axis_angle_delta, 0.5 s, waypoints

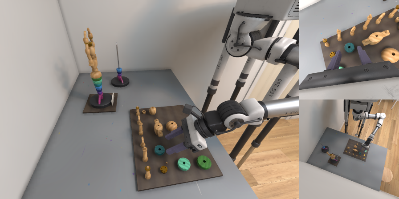R 657 153 64, 63 -34 -70, -47 -88 0, 51. Base. Camera 867 400 495, -35 -72 -60, -91 42 3

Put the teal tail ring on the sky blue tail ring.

position: 2.8 -1.4 -3.7
base: 0.0 0.0 0.0
